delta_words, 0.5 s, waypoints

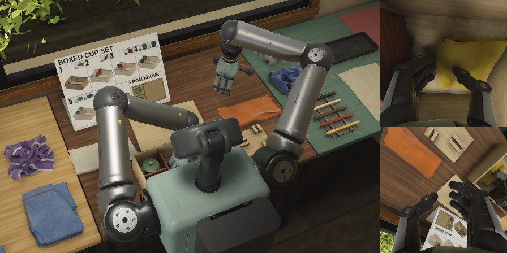R 203 1310 1241, 0 100 0, -36 0 -93, 22, tips 0 -21 145, 23 19 147, 0 19 146, -23 19 147. L 63 1527 1003, 1 100 1, 90 -1 43, 35, tips 0 27 145, 23 -26 147, 0 -26 146, -23 -26 146. Base. Camera 1554, 4 78 62, 100 -5 0

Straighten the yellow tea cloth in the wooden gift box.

R right 0 open 1t500500500i500500500m500500500r500499501 L down 2 tipaway 0 close 12t500494500i500509500m500507500r500507500 B500500500
